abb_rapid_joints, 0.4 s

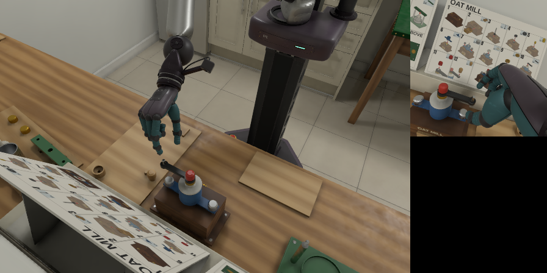R joints 60 72 61 98 18 -11 -60, 667 -54 210, 33 38 -87, 94 -7 32, 33, tips 15 12 125, 15 76 125, 6 44 74, -10 40 66, -21 39 60. Torso joints 797. Base. Camera 1005 242 730, -58 -33 -74, -52 85 3
MoveAbsJ [59.6,71.7,61.2,98.4,18.5,-10.9,-60.0], vmax, fine, tool0;
g_MoveTo 33.2;
Set_thumb [15.1,11.8,124.6];
Set_index [15.3,76.2,125.3];
Set_middle [5.9,43.8,74.0];
Set_ring [-9.6,40.4,65.7];
Set_little [-21.2,38.9,59.5];
Set_torso [796.9];
Set_base [0.0,0.0,0.0];

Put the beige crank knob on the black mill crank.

MoveAbsJ [71.9,95.9,67.3,99.2,12.5,-24.7,-51.0], vmax, fine, tool0;
g_MoveTo 25.7;
Set_thumb [15.0,17.4,124.5];
Set_index [14.9,73.4,125.2];
Set_middle [6.9,43.7,73.7];
Set_ring [-10.5,40.4,66.1];
Set_little [-20.7,39.0,59.9];
